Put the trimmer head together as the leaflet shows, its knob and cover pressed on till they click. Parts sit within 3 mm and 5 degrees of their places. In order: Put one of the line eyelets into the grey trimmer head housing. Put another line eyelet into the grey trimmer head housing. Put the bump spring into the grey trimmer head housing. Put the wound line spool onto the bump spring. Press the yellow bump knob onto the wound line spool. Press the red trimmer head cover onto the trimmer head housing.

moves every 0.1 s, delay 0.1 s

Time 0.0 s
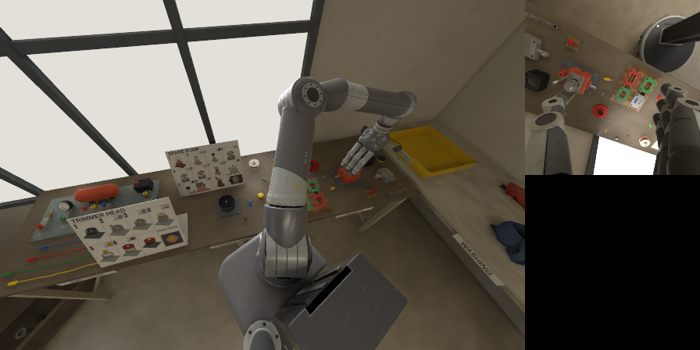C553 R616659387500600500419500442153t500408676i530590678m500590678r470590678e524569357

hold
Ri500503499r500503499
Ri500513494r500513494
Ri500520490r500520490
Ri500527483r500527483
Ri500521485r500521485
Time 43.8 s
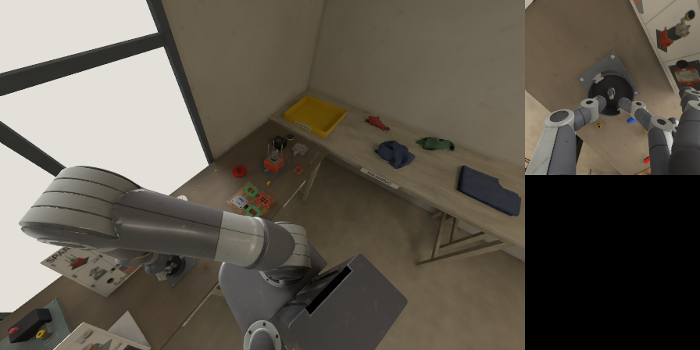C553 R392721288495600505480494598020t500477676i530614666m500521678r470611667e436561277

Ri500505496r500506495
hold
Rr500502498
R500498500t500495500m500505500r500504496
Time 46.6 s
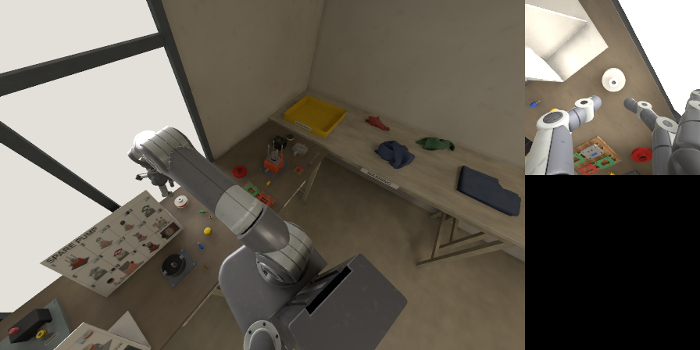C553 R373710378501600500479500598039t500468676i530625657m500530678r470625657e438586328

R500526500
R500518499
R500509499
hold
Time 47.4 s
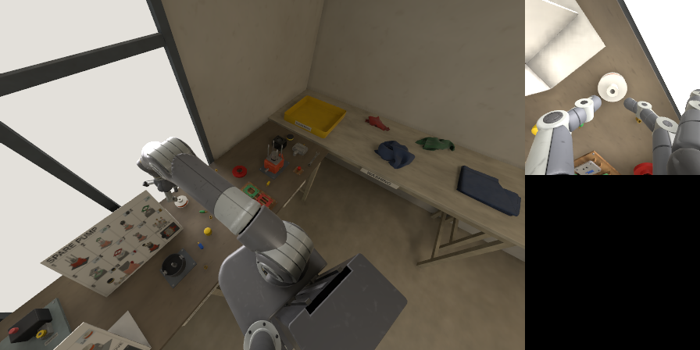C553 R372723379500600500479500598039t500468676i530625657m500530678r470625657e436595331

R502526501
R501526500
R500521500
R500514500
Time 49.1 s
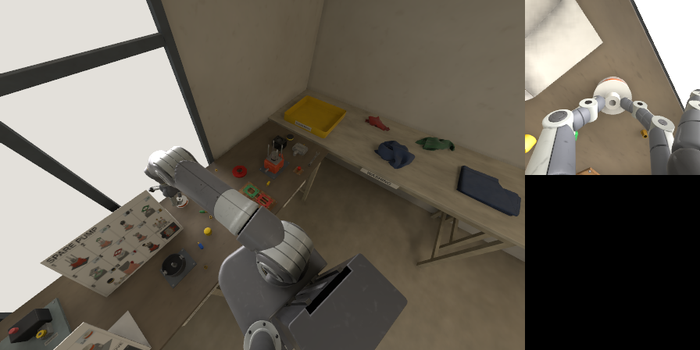C553 R372737379500600500479500598025t500475676i530625657m500523678r470625657e434606332

Rt500514495i500491507m500479492r500493506
Ri500492506r500492506
Rt500514495i500492506m500480492r500492506
Ri500492505r500492506
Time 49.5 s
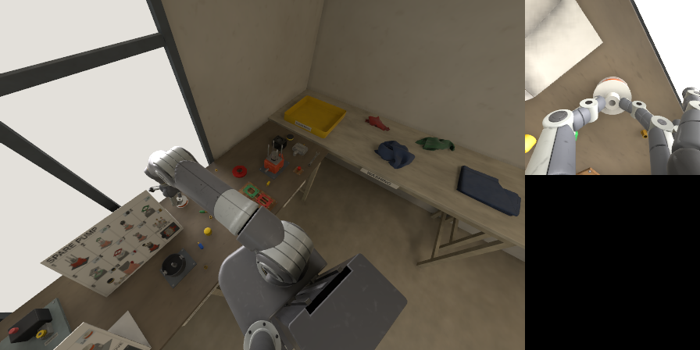C553 R372737379500600500479500598022t500476675i530616664m500521677r470617664e434606332

Ri500492505r500492505
R501498500i500492505r500492505
R503491502i500492505r500492505
R507482504i500492505r500492505
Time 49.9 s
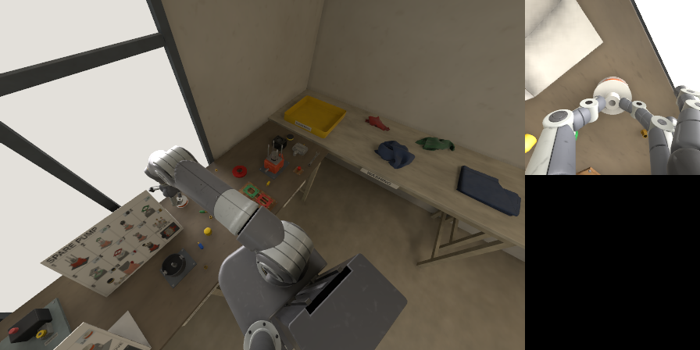C553 R373736379500600500479500598021t500476675i530606670m500521677r470607670e434605332

R517476507i500491504r500492504
R527475507
R532476501i500495502r500496502
R533477490r500496502
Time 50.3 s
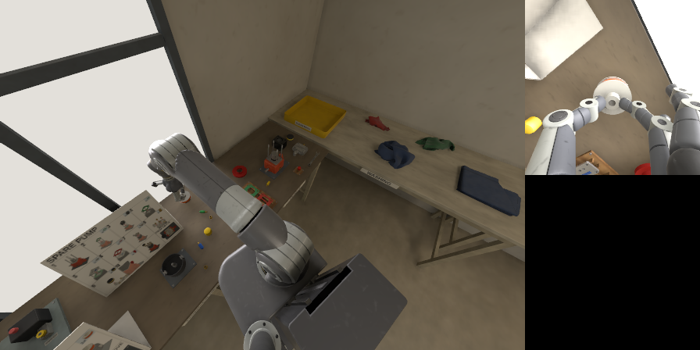C553 R381726381499600500479500598021t500476675i530596675m500521677r470598675e438594333

R531475475
R529472463
R525472453
R520475447
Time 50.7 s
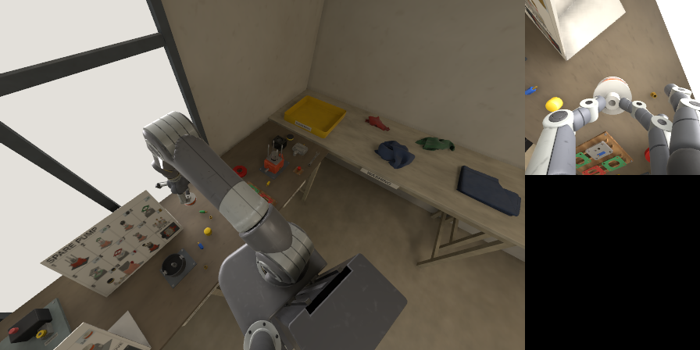C553 R395715369499600501479499598021t500476675i530595676m500521677r470595677e445574329

R514478444
R509481442
R504484440
R501488439
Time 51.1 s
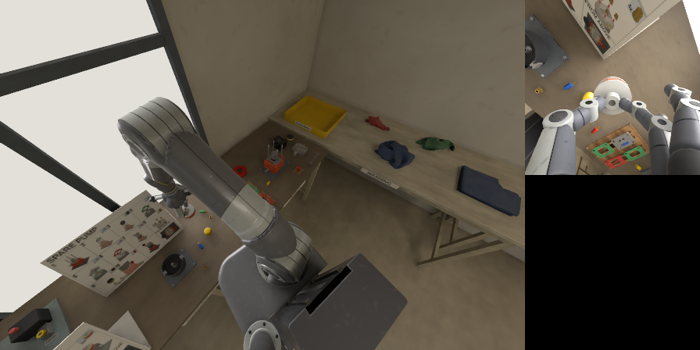C553 R400706344499600501479499598021t500476675i530595676m500521677r470595677e449558314

R497492439
R494495439
R492498439
R490502440
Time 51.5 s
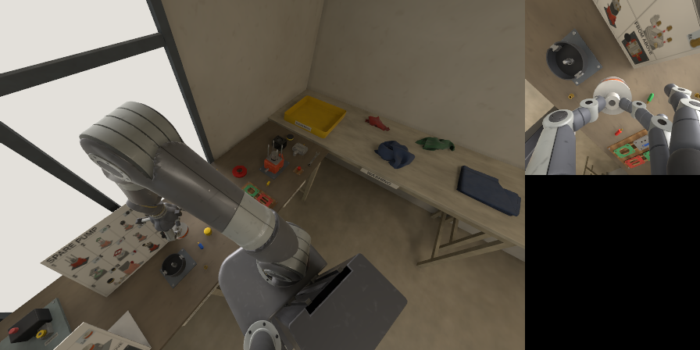C553 R399703318500600500479500598021t500476675i530595676m500521677r470595677e449551299

R489507444
R489512449
R491517460
R493520472
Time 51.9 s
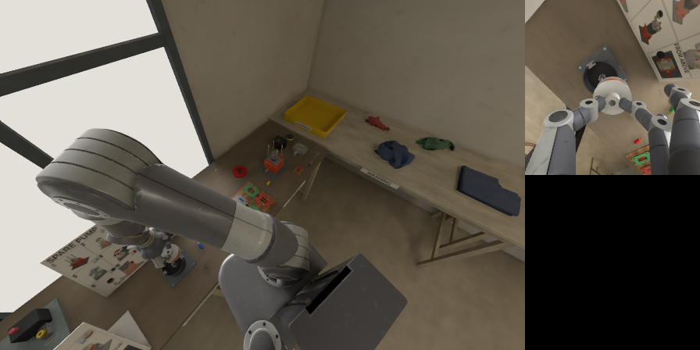C553 R394707294500600500479500598021t500476675i530595676m500521677r470595677e445552285

R496519485
R498515493
R499507498
hold
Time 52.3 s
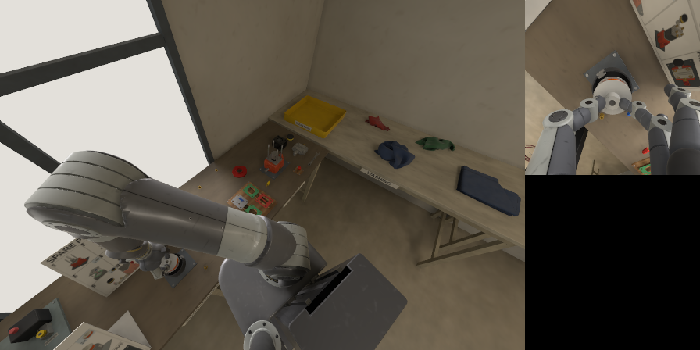C553 R392714288500600500479500598021t500476675i530595676m500521677r470595677e439558280

hold
hold
R500500500
R500502500
R500504500
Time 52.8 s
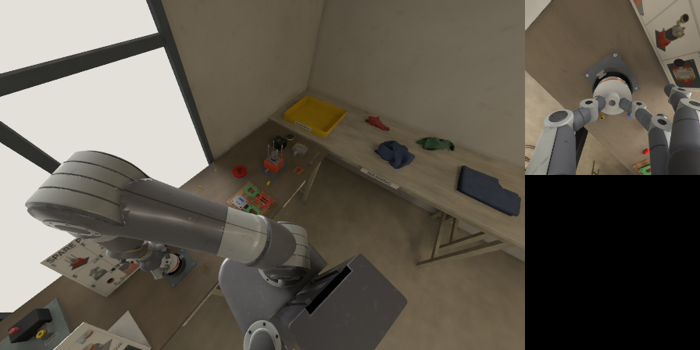C553 R392714288500600500479500598021t500476675i530595676m500521677r470595677e439558281

R500505500
R500505500
R501505500
R501505500
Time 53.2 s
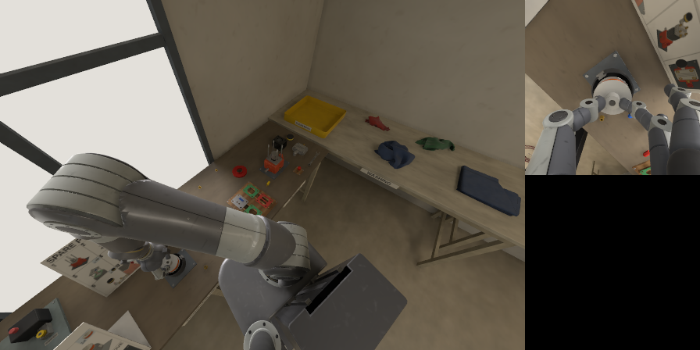C553 R392716288500600500479500598021t500476675i530595676m500521677r470595677e438560281

R500505500
R500505501
R500505501
R500504500
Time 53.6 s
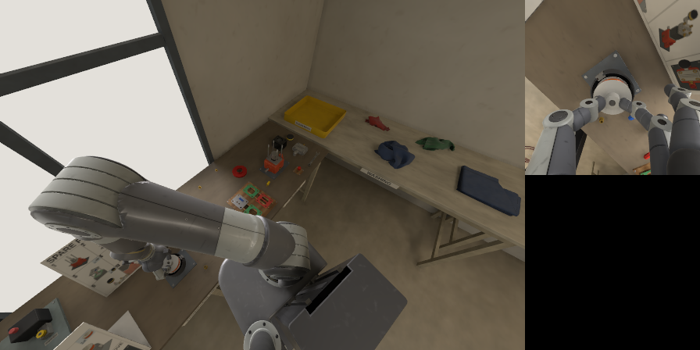C553 R392719288500600500479500598021t500476675i530595676m500521677r470595677e436561281

R500504500
R500505500
R500505500
R500505500
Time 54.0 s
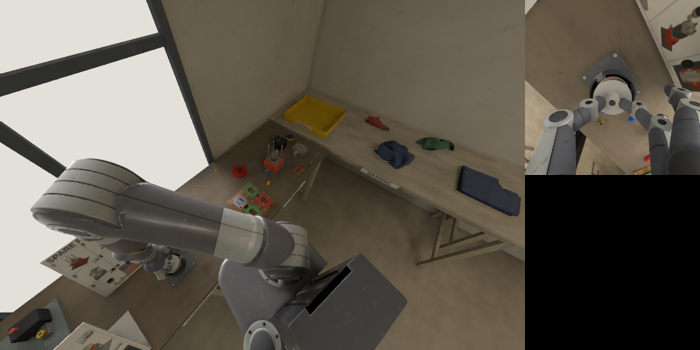C553 R392721288500600500479500598021t500476675i530595676m500521677r470595677e435563281

R501504500
R501504500
R500505500
R500505500
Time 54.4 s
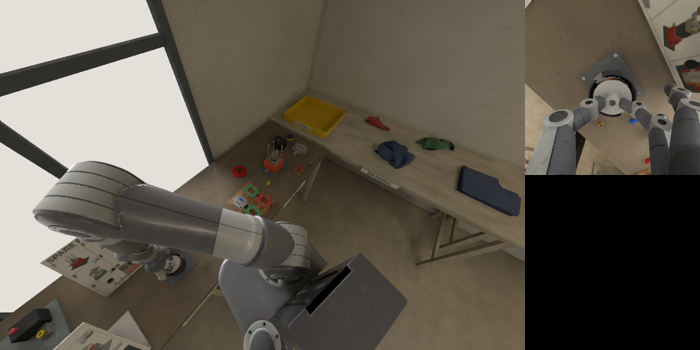C553 R392723288500600500479500598021t500476675i530595676m500521677r470595677e434565281

R500505500
R500504500
R500502501
hold
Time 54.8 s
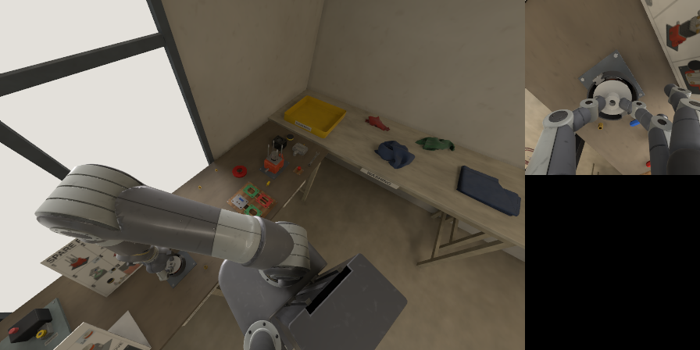C553 R392726288500600500479500598021t500476675i530595676m500521677r470595677e432566281

R501500500
hold
hold
hold
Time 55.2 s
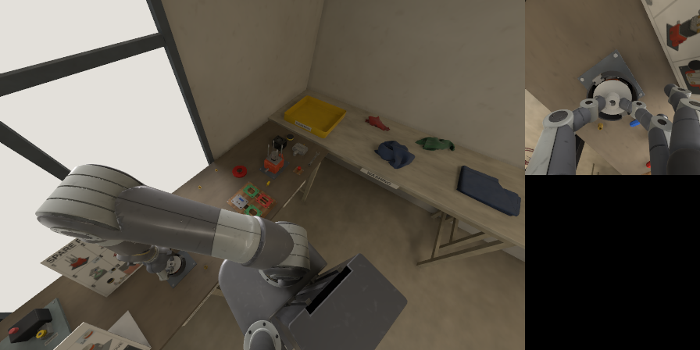C553 R392726288500600500479500598021t500476675i530595676m500521677r470595677e432566282

Rt500507498m500490497
Rt500501500m500499500
Rt500498500m500501500
R500500500t500497500m500502500
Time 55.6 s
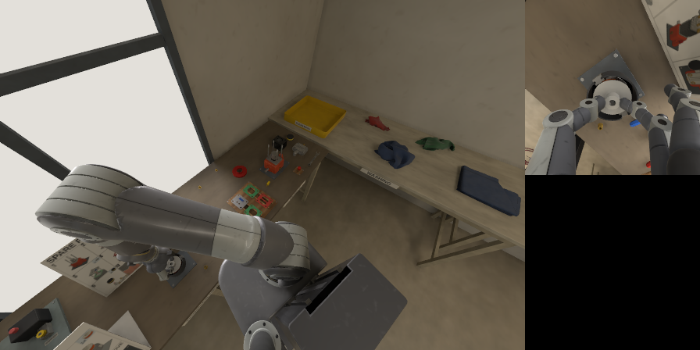C553 R392726288500600500479500598024t500476676i530595676m500522678r470595677e432566281

Rt500497500m500502500
hold
Ri500504498m500502500r500504498
Rt500498500i500515492m500502500r500516491
Ri500517491m500502500r500520488
Ri500516490m500502500r500519488
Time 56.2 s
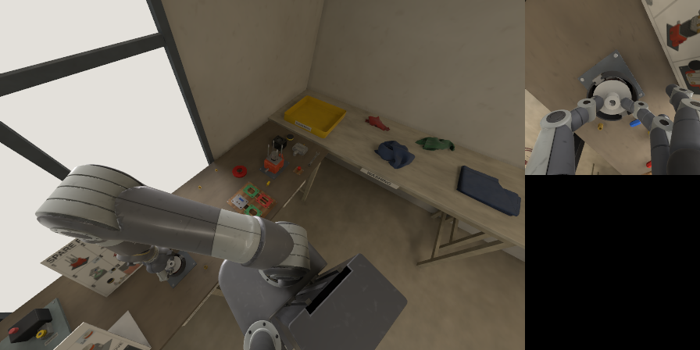C553 R392726288500600500479500598030t500472676i530600673m500525678r470600674e432567281

R500494500i500514490r500514490e504496502
R500483500i500512491r500510492e509488501
R500476500r500507495e513482499
R500474500i500505496e514482498
